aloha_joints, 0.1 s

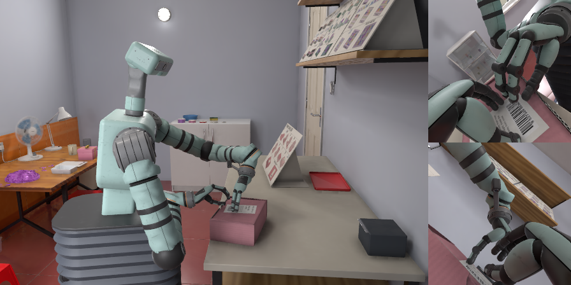R joints 23 15 -78 117 -44 -112 113, 357 -4 109, 87 -7 -50, 50 -4 87, 16, tips 13 25 104, 18 54 105, 3 53 105. L joints 64 28 -54 93 121 -94 -15, 395 -21 88, -15 5 -99, 37 93 -1, 48, tips 13 -9 105, 18 -69 105, 4 -69 104. Torso joints 226. Base. Camera 150 -1183 573, 14 97 -20, 99 -15 -2
[1.112, 0.496, -0.936, 1.620, 2.114, -1.634, -0.254, 0.59, 0.013, -0.009, 0.105, 0.018, -0.069, 0.105, 0.004, -0.069, 0.104, 0.398, 0.268, -1.367, 2.044, -0.776, -1.960, 1.964, 0.20, 0.013, 0.025, 0.104, 0.018, 0.054, 0.105, 0.003, 0.053, 0.105, 0.226, 0.000, 0.000, 0.000]

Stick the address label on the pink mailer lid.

[1.114, 0.497, -0.939, 1.615, 2.114, -1.637, -0.254, 0.60, 0.012, -0.008, 0.105, 0.018, -0.070, 0.105, 0.003, -0.070, 0.106, 0.399, 0.268, -1.365, 2.043, -0.774, -1.958, 1.963, 0.20, 0.013, 0.025, 0.104, 0.018, 0.054, 0.105, 0.003, 0.053, 0.105, 0.226, 0.000, 0.000, 0.000]
